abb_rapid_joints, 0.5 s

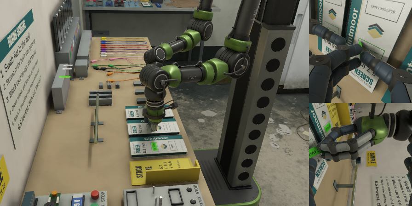R joints -40 3 84 33 -53 -49, 433 252 922, 21 97 -7, 1 7 100, 126, tips 0 -76 145, 12 75 146, -12 74 147. L joints 24 2 96 -3 -101 -108, 438 303 851, 1 -61 -79, -13 78 -61, 0, tips 0 8 145, 12 -6 146, -12 -6 147. Torso joints 692. Base. Camera 590 1213 1463, -15 -85 -50, -99 15 5
T_ROB_R: MoveAbsJ [-40.5,3.4,84.0,32.8,-52.6,-49.4], vmax, fine, tool0;
T_ROB_R: g_MoveTo 126.1;
T_ROB_R: Set_thumb [0.0,-75.7,145.3];
T_ROB_R: Set_index [11.5,74.6,146.5];
T_ROB_R: Set_middle [-11.5,73.9,146.6];
T_ROB_L: MoveAbsJ [24.2,2.4,95.7,-3.4,-101.2,-108.2], vmax, fine, tool0;
T_ROB_L: g_MoveTo 0.0;
T_ROB_L: Set_thumb [0.0,7.8,145.0];
T_ROB_L: Set_index [11.5,-6.4,146.2];
T_ROB_L: Set_middle [-11.5,-5.7,146.6];
Set_torso [691.9];
Set_base [0.0,0.0,0.0];

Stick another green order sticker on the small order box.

T_ROB_R: MoveAbsJ [-42.3,6.0,77.8,33.8,-48.7,-49.9], vmax, fine, tool0;
T_ROB_R: Set_thumb [0.0,-75.9,145.3];
T_ROB_R: Set_index [11.5,74.5,146.5];
T_ROB_R: Set_middle [-11.5,73.6,146.2];
T_ROB_L: MoveAbsJ [24.2,2.4,93.9,-4.9,-98.7,-108.3], vmax, fine, tool0;
T_ROB_L: Set_thumb [0.0,6.5,144.7];
T_ROB_L: Set_index [11.5,-4.8,145.6];
T_ROB_L: Set_middle [-11.5,-4.6,146.4];
